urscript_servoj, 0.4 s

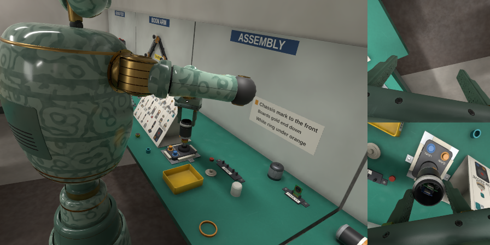R joints 85 53 -91 120 112 -102 89, 398 -222 171, 0 0 -100, -18 98 0, 57. L joints 71 77 -74 112 114 -103 92, 401 400 180, 0 1 -100, -42 91 1, 110. Torso joints 370. Base. Camera -435 -657 623, 79 43 -44, 50 -86 8
servoj([1.4772, 0.9327, -1.5877, 2.0916, 1.9475, -1.7863, 1.5469]) # right
rq_move(124) # right
servoj([1.2472, 1.3366, -1.2904, 1.9516, 1.9922, -1.7999, 1.5988]) # left
rq_move(0) # left
set_torso([0.370])
set_base([0.000, 0.000, 0.0000])

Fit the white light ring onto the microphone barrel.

servoj([1.4508, 0.9321, -1.5909, 2.0856, 1.9131, -1.7667, 1.5353]) # right
rq_move(135) # right
set_base([0.000, 0.000, -0.0001])
